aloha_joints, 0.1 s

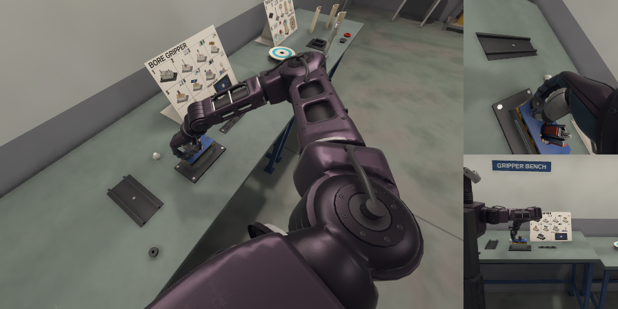R joints 87 48 -113 106 67 -37 25, 484 -122 98, -8 -7 -99, 71 69 -11, 20, tips 11 21 104, 20 54 105, 5 54 105, -9 34 54, -18 33 49. Torso joints 759. Base. Camera 108 -45 618, 45 -33 -83, -60 -80 0
[1.515, 0.841, -1.975, 1.847, 1.168, -0.647, 0.429, 0.25, 0.011, 0.021, 0.104, 0.020, 0.054, 0.105, 0.005, 0.054, 0.105, -0.009, 0.034, 0.054, -0.018, 0.033, 0.049, 0.759, 0.000, 0.000, 0.000]

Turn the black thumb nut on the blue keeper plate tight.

[1.426, 0.835, -1.866, 1.943, 0.831, -0.906, 1.047, 0.05, 0.016, 0.053, 0.091, 0.018, 0.038, 0.100, 0.004, 0.038, 0.098, -0.009, 0.034, 0.052, -0.017, 0.033, 0.047, 0.759, 0.000, 0.000, 0.000]
